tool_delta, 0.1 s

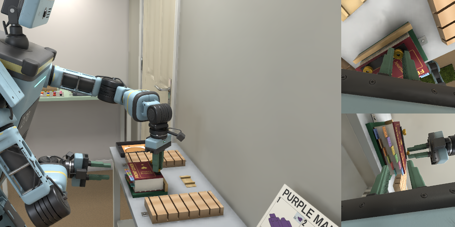R -213 592 1272, 95 14 27, 14 -99 5, 36. L -26 575 1286, 0 100 -1, -49 -1 -87, 19. Base. Camera 665, 1 27 96, 100 -4 0

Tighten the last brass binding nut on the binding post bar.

R500500500 L500500501500500515515 B500500500
